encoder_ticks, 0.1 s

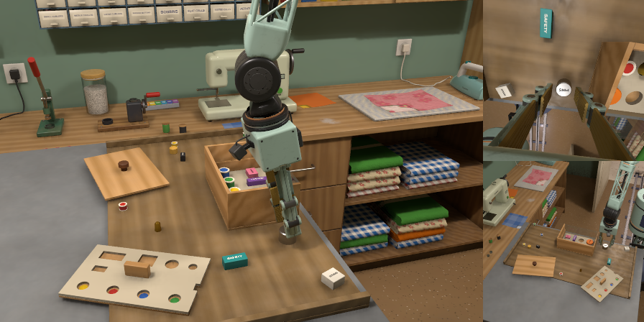R joints 28 43 124 -14 24 -15, 511 -290 67, -21 0 -98, 0 -100 0, 55. Torso joints 238. Camera 826 510 622, -23 -87 -44, -97 26 0
2364,2542,3461,1891,2320,1881,55,238

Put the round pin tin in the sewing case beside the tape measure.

2364,2555,3462,1882,2305,1890,55,238
